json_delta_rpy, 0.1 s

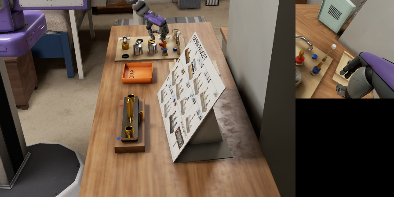R 673 142 134, -1 2 -100, 100 4 0, 22, tips 15 29 122, 23 66 123, 6 66 122, -8 32 78, -18 33 70. Camera 832 -1480 824, -11 84 -53, 99 11 -4

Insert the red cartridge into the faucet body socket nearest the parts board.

{"arm": {"position": {"x": 3.2, "y": 24.3, "z": 0.5}, "rotation": {"roll": -0.4, "pitch": -0.4, "yaw": -0.2}}}
